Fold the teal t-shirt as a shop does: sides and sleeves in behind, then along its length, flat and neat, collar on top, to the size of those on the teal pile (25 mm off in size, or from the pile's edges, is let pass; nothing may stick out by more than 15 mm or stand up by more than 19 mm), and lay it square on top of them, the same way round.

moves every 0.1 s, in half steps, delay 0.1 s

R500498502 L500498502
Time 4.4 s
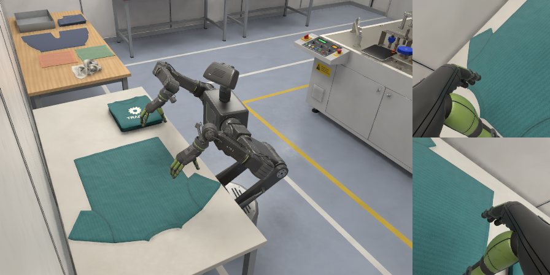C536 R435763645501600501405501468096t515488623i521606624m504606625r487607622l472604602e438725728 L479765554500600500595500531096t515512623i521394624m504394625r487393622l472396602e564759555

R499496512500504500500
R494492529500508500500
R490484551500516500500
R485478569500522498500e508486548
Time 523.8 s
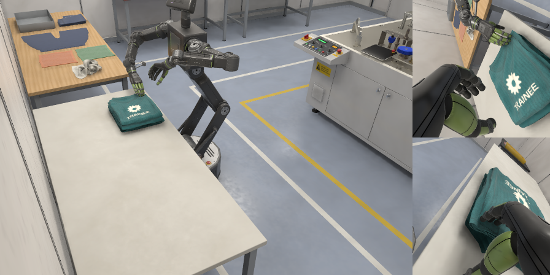C536 R390806806513598484545480413096t515488623i521596626m504606625r488607621l472604602e374745907 L429743727450582474546500411050t515485624i521421625m504421625r488420621l472418609e536705713

Rm499499500
hold
Ri500499500
Rm501500500
Ri500501500
hold
Rm500501500
hold
Ri500501499
Ri500502499
hold
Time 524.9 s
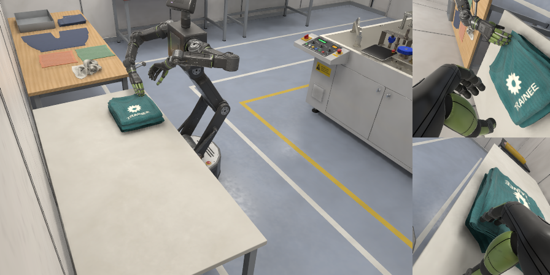C536 R390806807513598484545480413096t515488623i521596627m504607625r488607621l472604602e374745907 L429743727450582474546500411050t515485624i521421625m504421625r488420621l472418609e536705713

hold
hold
Ri500499500m500499500
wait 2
Ri500498501
hold
R502500502
R504500504
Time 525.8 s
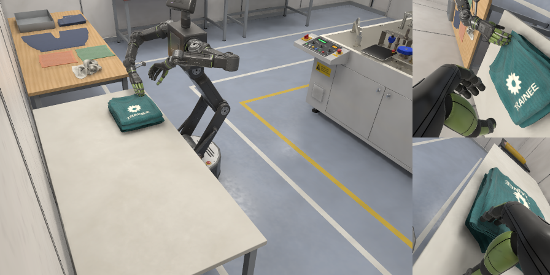C536 R390806806513598484545480413096t515488623i521596626m504606625r488607621l472604602e374745907 L429743727450582474546500411050t515485624i521421625m504421625r488420621l472418609e536705713

R508498505500500502500
R511498507
R508494505i501500500
R504492504i501506499
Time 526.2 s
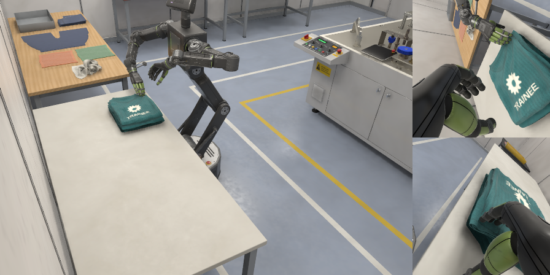C536 R392806807513598484545480413096t515488623i520596627m504606625r488607621l472604602e374745908 L429743727450583474546500411050t515485624i521421625m504421625r488420621l472418609e536705713

R502488502i500509498
R500486502i500508498
R500488502
R500488502
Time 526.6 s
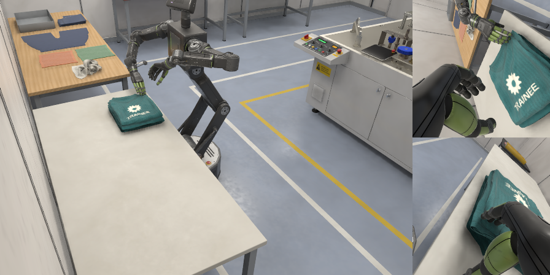C536 R392804807513598484546480413096t515488623i521604625m504606625r488607621l472604602e374744908 L429743727450582474546500411050t515485624i521421625m504421625r488420621l472418609e536705713

R500488502
R500488502
R500488502
R498488500
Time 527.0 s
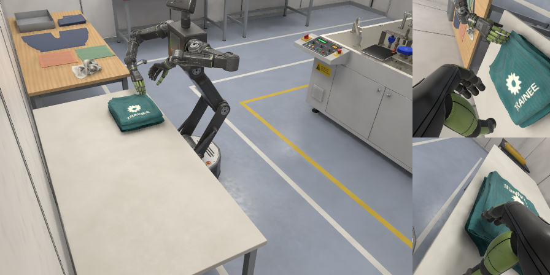C536 R392801808513598484545480413096t515488623i521605624m504606625r488607621l472604602e374743908 L429743727450582474546500411050t515485624i521421625m504421625r488420621l472418609e536705713

R498486500
R500488502
R500488502
R498488502
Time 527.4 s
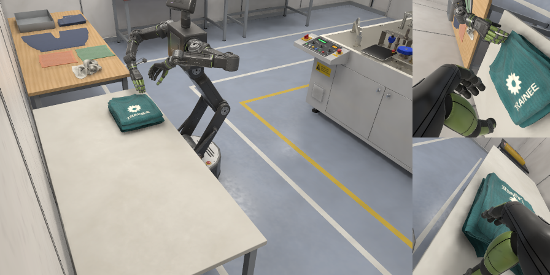C536 R392799807513598484545480413096t515488623i521605624m504606625r488607621l472604602e373742909 L429743727450582474546500411050t515485624i521421625m504421625r488420621l472418609e536705713

R498490502
R500494502
hold
hold
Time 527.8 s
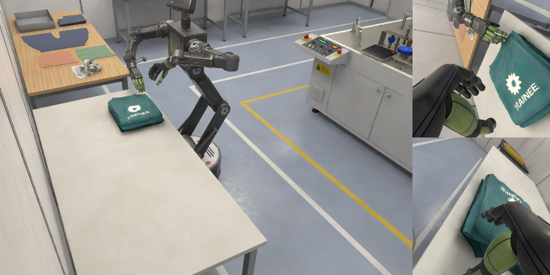C536 R391797807513598484545480413096t515488623i521605624m504606625r488607621l472604602e373741909 L429743727450582474546500411050t515485624i521421625m504421625r488420621l472418609e536705713

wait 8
R500498496
R497498488
R493498483
R490498477
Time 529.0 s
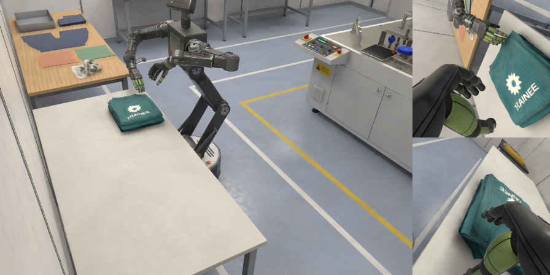C536 R391797805513598484546480413096t515488623i521605624m504606625r488607621l472604602e373742907 L429743727450582474546500411050t515485624i521421625m504421625r488420621l472418609e536705713

R492500475
R490502477
R493508481
R493514484
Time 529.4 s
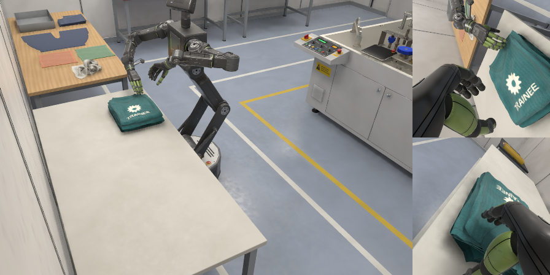C536 R388798800513598484545480413096t515488623i521605624m504606625r488607621l472604602e371743902 L429743727450583474546500411050t515485624i521421625m504421625r488420621l472418609e536705713

R495516492
R498512496
R500506500
hold
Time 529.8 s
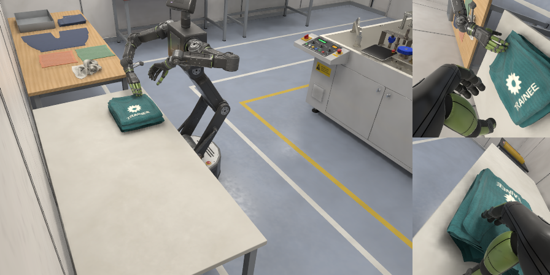C536 R387801797513598484546480413096t515488623i521605624m504606625r488607621l472604602e370745899 L429743727450583474546500411050t515485624i521421625m504421625r488420621l472418609e536705713

R502500504
hold
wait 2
R500500502
R500502502
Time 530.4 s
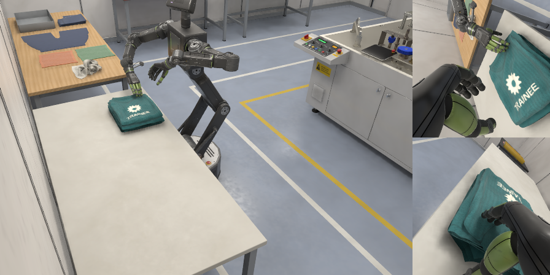C536 R388802798513598484546480413096t515488623i521605624m504606625r488607621l472604602e371745899 L429743727450583474546500411050t515485624i521421625m504421625r488420621l472418609e536705713

R500506502
R502508502
R502508502
R500508504
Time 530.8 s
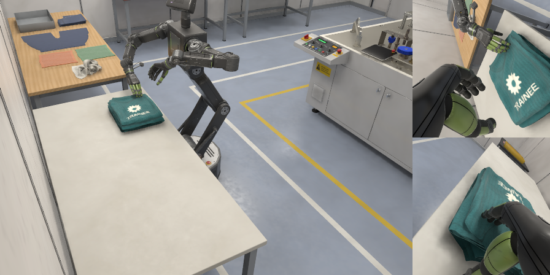C536 R388803798513598484546480413096t515488623i521605624m504606625r488607621l472604602e371746899 L429743727450583474546500411050t515485624i521421625m504421625r488420621l472418609e536705713

R502506506
R506504506
R509502507
R509502509
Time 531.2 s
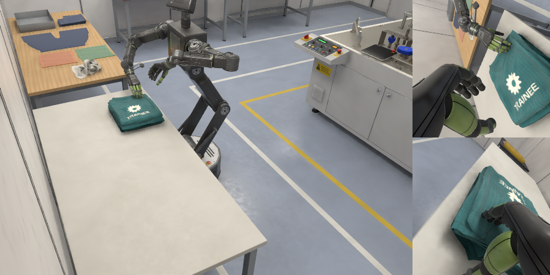C536 R388805798513598484545480413096t515488623i521605624m504606625r488607621l472604602e371747899 L429743727450583474546500411050t515485624i521421625m504421625r488420621l472418609e536705713

R509500509e498492504
R511500507
R511498507
R511500509m500500501
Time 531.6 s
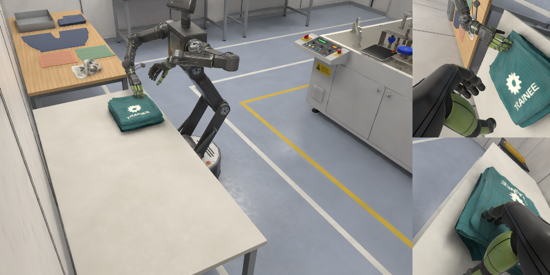C536 R390805799512598484545480413096t515488623i521605624m504606625r488607621l472604602e371746900 L429743727450582474546500411050t515485624i521421625m504421625r488420621l472418609e536705713

R509498507
R509498507
R511500507
R511500507
